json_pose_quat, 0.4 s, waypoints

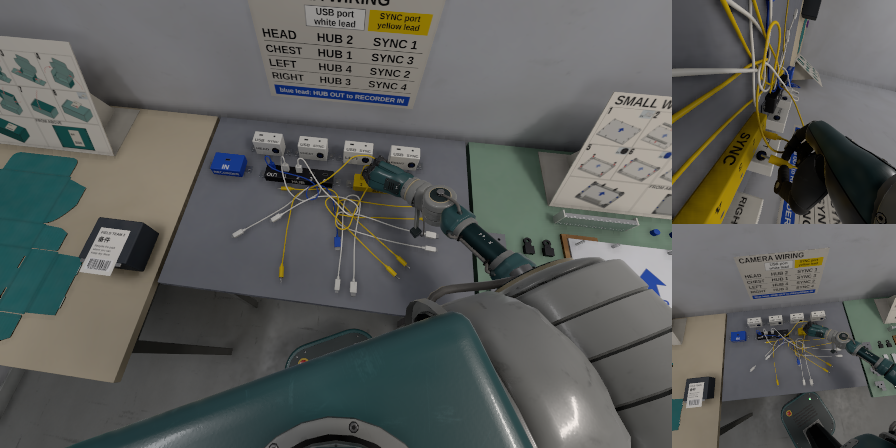R 525 -281 74, 86 -25 -44, 32 94 9, 0, tips 17 36 106, 19 56 108, 6 45 63, -10 43 56, -22 42 51. Base. Head -18 65. Camera 109 -24 741, 39 -13 -91, -31 -95 0
{"arm": {"position": [0.525, -0.281, 0.074], "rotation": [0.526, 0.165, 0.833, -0.048], "gripper": 0.000, "thumb": [0.017, 0.036, 0.106], "index": [0.019, 0.056, 0.108], "middle": [0.006, 0.045, 0.063], "ring": [-0.010, 0.043, 0.056], "little": [-0.022, 0.042, 0.051]}, "base": [0.000, 0.000, 0.000], "head": [-0.316, 1.142]}

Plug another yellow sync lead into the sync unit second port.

{"arm": {"position": [0.525, -0.278, 0.063], "rotation": [0.558, 0.165, 0.812, -0.044], "thumb": [0.020, 0.052, 0.097], "index": [0.022, 0.040, 0.098], "middle": [0.006, 0.044, 0.063], "ring": [-0.010, 0.044, 0.055]}}
